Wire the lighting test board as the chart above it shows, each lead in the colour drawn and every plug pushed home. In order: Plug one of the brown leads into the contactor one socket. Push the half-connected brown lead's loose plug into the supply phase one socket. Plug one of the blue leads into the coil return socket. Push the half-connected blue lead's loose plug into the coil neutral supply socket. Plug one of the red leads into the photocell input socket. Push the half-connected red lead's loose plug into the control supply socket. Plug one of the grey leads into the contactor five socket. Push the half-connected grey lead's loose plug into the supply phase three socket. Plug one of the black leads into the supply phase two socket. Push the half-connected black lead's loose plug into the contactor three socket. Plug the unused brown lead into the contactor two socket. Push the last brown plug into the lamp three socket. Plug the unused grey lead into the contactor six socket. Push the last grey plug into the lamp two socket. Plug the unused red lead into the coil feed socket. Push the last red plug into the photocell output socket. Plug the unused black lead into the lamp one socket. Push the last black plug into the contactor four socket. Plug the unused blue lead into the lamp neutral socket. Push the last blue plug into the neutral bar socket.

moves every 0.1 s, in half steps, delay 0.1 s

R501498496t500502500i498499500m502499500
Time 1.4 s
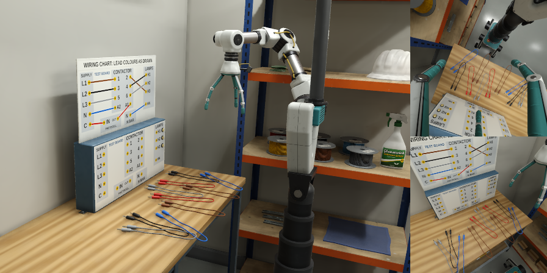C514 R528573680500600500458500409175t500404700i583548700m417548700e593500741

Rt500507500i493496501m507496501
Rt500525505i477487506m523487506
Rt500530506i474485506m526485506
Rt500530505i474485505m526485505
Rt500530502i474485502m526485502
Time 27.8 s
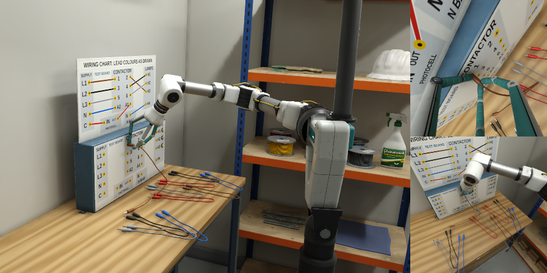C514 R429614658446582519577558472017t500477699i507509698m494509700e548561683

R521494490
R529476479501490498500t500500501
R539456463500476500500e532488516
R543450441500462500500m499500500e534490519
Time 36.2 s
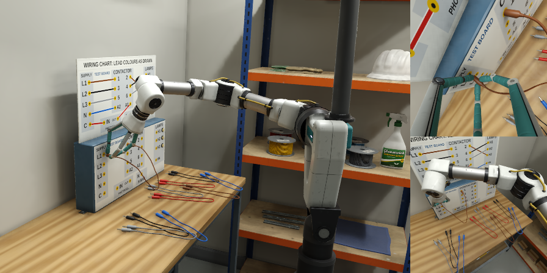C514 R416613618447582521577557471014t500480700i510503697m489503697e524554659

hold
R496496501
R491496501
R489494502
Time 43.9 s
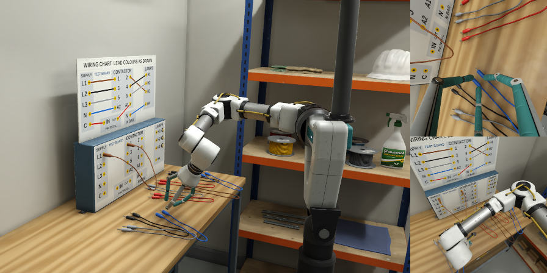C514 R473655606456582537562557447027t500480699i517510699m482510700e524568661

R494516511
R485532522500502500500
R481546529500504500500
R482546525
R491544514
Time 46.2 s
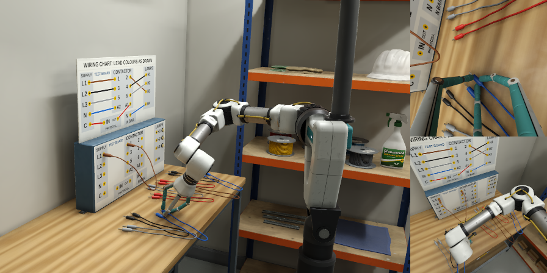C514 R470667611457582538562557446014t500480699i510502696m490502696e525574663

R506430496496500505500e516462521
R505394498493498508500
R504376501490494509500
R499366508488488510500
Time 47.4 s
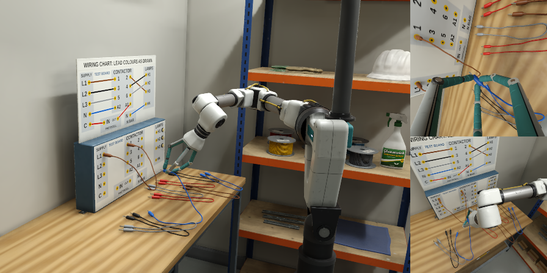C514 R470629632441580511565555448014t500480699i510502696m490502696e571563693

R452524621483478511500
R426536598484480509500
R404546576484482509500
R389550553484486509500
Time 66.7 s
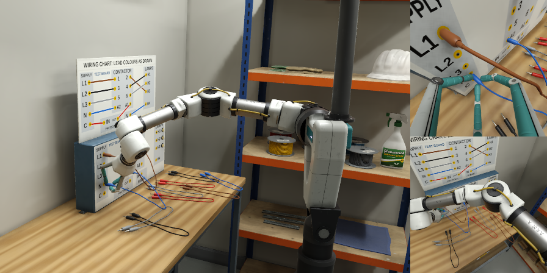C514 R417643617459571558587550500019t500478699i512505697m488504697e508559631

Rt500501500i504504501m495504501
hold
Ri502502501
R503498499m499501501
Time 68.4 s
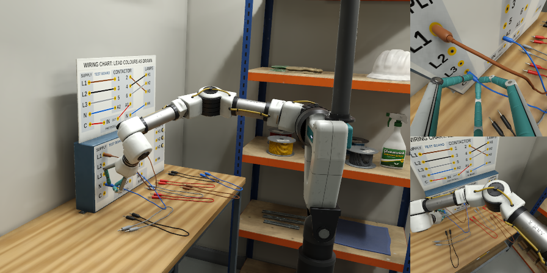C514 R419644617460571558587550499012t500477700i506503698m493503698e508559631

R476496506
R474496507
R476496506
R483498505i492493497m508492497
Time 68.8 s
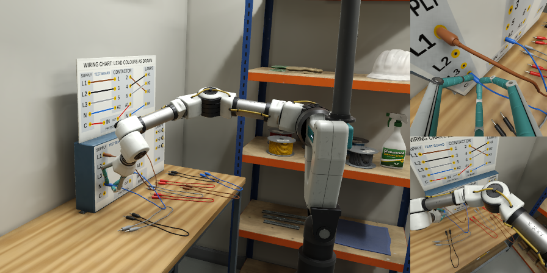C514 R416643617460571558587549499012t500479699i506506698m494506698e508560630

Ri488487494m513487494
Ri483482491m518482491
Ri482479489m518480489
Ri482479488m518480488
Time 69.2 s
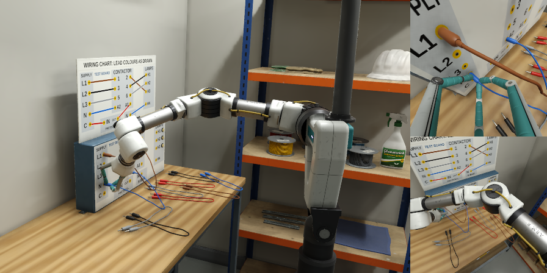C514 R416644617461571558587549499010t500478700i505504698m495504698e508560630

Ri482480488m518480488
R488494504
R490494503t500505500i515510503m484510503
R493494502t500506500i518512503m482512503
R500494500i520512503m480512503
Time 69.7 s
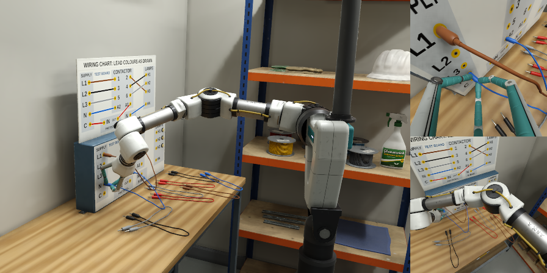C514 R416644617460571558587549499010t500477700i505503697m495503697e508560630

R513498494t500502500i507505501m493505501
R518498492i498499500m502499500
R519496490t500502499i495497499m505497499
R529488479i496497500
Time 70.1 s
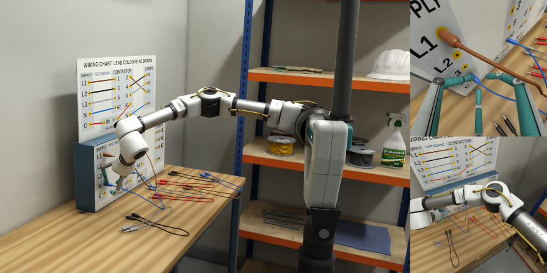C514 R416643617460571558587550499034t500480700i521513700m478513700e508560630

R544474461m502498500
R567460444i499499500m501499500
R587452432500498500500t500499500
R608454437500496500500
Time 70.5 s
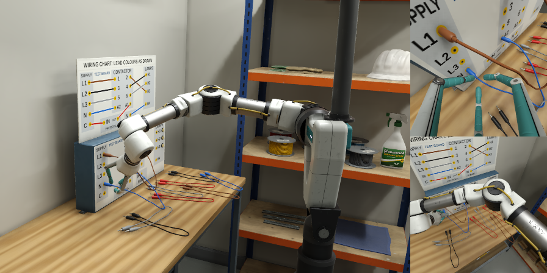C514 R423640611460571558587550499026t500482699i517510700m482510700e509555632

R623462456500494500500t500498500
R635474481496494501500
R638482508491494501500
R639492534484494503500e561476607
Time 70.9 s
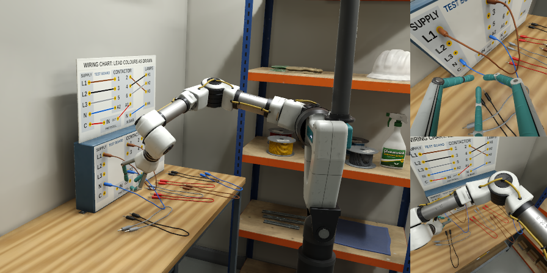C514 R443634605457571556586551502027t500480699i517510700m482510699e513549640

R634498553479494505500
R626508570477494504500
R614516584477494504500
R598526598477494504500
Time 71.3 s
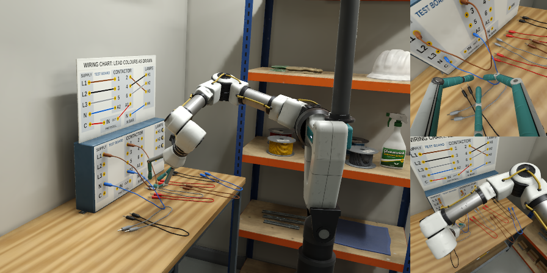C514 R461634611453575547585553500027t500480699i517510700m482510699e523547655

R582534609476494506500e651536645
R564542617475494506500e671546637
R544550623475494506500e685552623
R520558620475494504500
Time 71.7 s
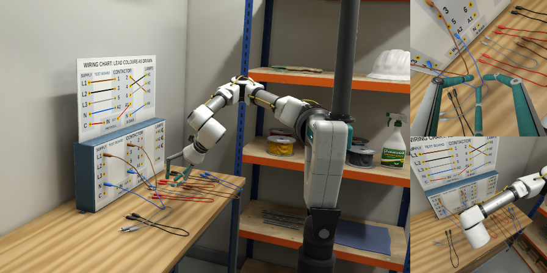C514 R474640628449579535583556496027t500480699i517510700m482510699e545552679

R496568616477492504500
R465574600477492504500
R436576581476492506500
R421568554478494507500
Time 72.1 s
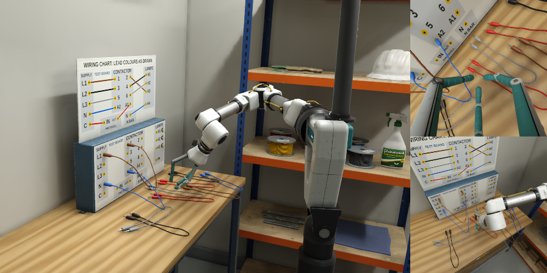C514 R474652648446582520582556491027t500480699i517510700m482510699e572563693

R416554527481494506500e477516494
R431534507486496503500e466504489
R456516497
R479504494
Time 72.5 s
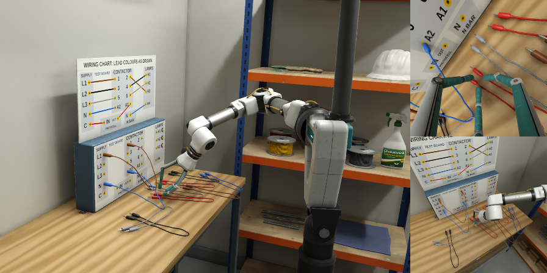C514 R461661652444582510581557487027t500480699i517510700m482510699e567564692

hold
hold
hold
hold
R491498488500490500500
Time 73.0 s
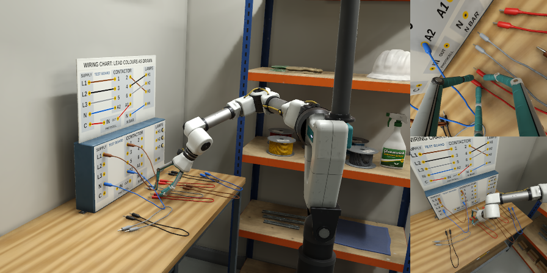C514 R459662652444582509581557487027t500480699i517510700m482510699e566564691

R483498481500480500500
R480506480502476501500
R483514483501480503500
R491522488
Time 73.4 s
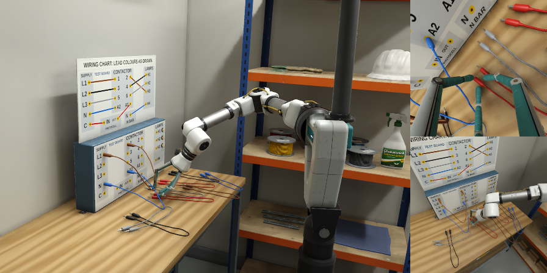C514 R457662650443582505582557493027t500480699i517510700m482510699e565564691

R496522492
R499516496500498500500
hold
Ri501502501
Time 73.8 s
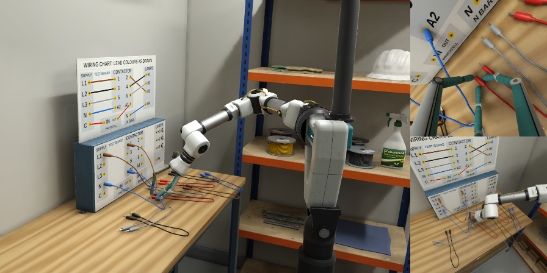C514 R455665648442582502581558498025t500480699i516508699m483508699e564565690

Rm500503501
Ri501503501
Ri502504501
Ri476488490m524488490
hold
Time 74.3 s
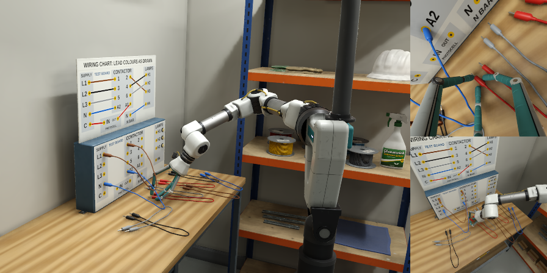C514 R455666648442582502582558498019t500480699i513507698m488507698e563566690

hold
Ri484498495m516499495
Ri485500495m515501495
Rt500500501m515501496
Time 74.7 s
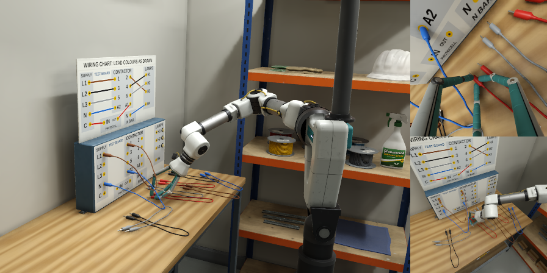C514 R455667648443582502582558498014t500479699i510501696m490500696e563566690

Rt500501500
hold
hold
hold
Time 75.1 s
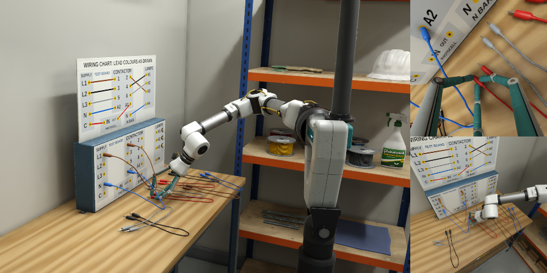C514 R455666648442582502582558498014t500480699i510502696m490502696e563566690

R504470508494500500500
R505448521485500501500
R499436544474500501500
R489442560468502501500
R462450558463508503500
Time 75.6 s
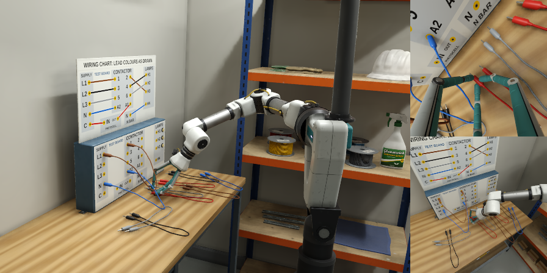C514 R456660652443582495582557493014t500480699i510502696m490502696e572566693

R439458539460516505500
R431464502459522506500
R435472468461524507500e466508489
R451480437461524507500e464506489
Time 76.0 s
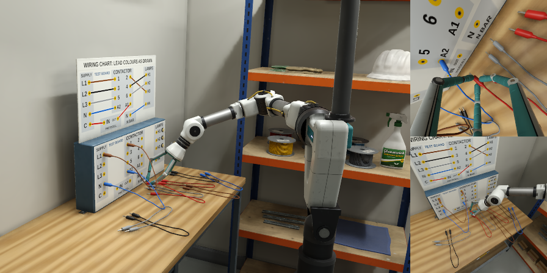C514 R448654657441579483580555476014t500480699i510502696m490502696e572567693

R462490418461524509500
R466504413461524509500
R463516416462524512500
R452524433466522511500
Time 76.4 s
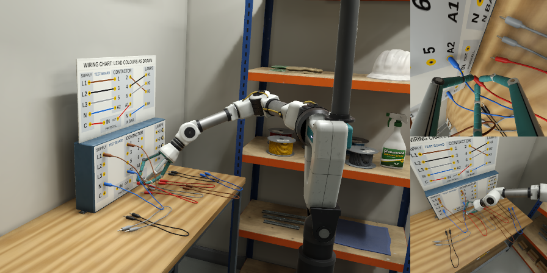C514 R439652645434571474572549451014t500480699i510502696m490502696e564569691

R449528454471518511500
R455520477
R469510491
R482500498
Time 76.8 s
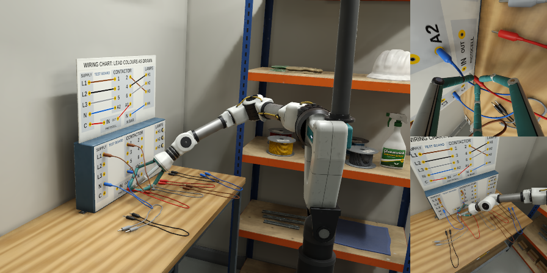C514 R431656638429564470565544438014t500480699i510502696m490502696e559573689

R489498496
R493496495
R497498497500500500500
hold
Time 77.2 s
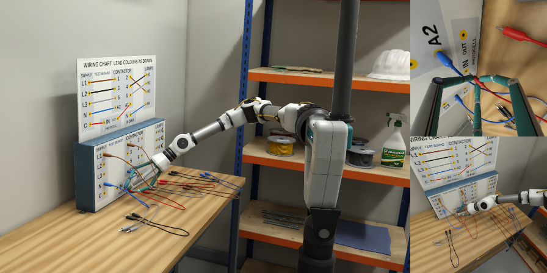C514 R428656638428563470564544437013t500481699i510502696m490502696e558575688

hold
hold
hold
R493494495
R486494497501500503500
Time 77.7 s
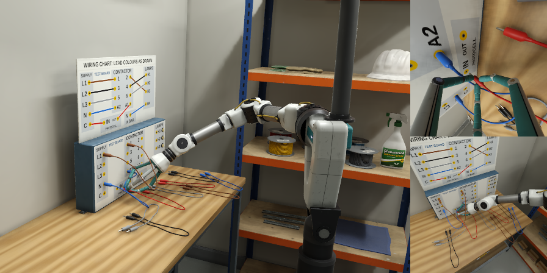C514 R428656639428562470564544437013t500481699i510502696m490502696e558576688

R482494498
R483496500
R485496501
R484496503
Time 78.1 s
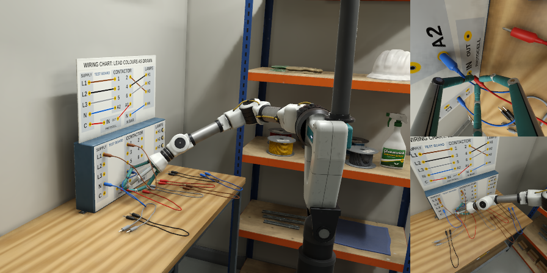C514 R425656639427562471564545437013t500481699i510502696m490502696e556577687

R484494503
R484494503
hold
R491494501
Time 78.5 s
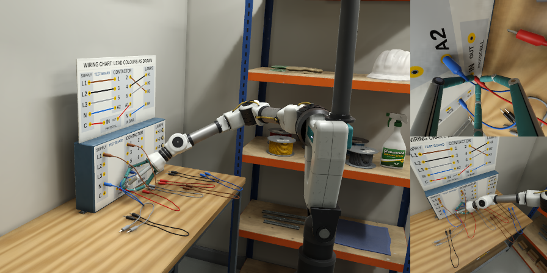C514 R423656640427562470564545437014t500482699i510505696m491504697e556578686

hold
R494494500
hold
hold
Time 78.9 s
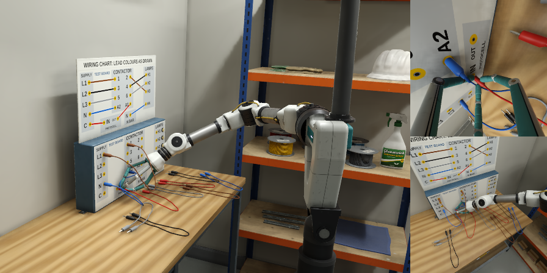C514 R422655641427562470564545437014t500482699i510505696m490505697e555579686

hold
hold
R502496494t500497501i509507503m490507503
R505498493t500496501i511508504m488508504
R508498490t500495501i512509504m487509504
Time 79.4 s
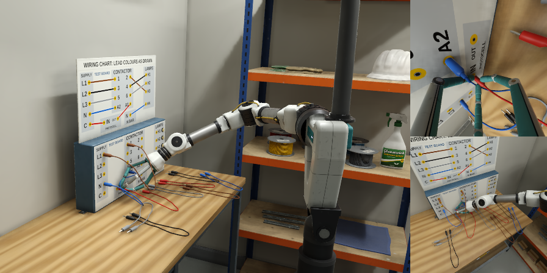C514 R422655641427562471563545437019t500481699i513507698m488507698e555579686

R513500488t500495501i505503501m490506502
R516500487i499499500m494504501
R518500485501500498500i497498499m498502500
R521502484499500496500m504498499
